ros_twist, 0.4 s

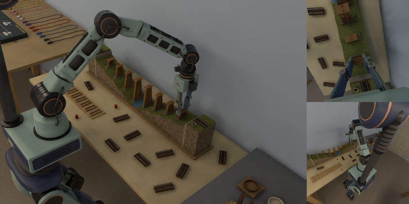R 553 -218 157, 0 -1 -100, 100 0 0, 34. Base. Camera -370 -1013 1112, 54 58 -61, 76 -65 6

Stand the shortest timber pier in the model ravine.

twist: {linear: {x: 0.000, y: 0.000, z: -0.008}, angular: {x: 0.00, y: 0.00, z: 0.00}}
gripper: {position: 0.054}
cmd_vel: {linear: {x: 0.000, y: 0.000}, angular: {z: 0.000}}
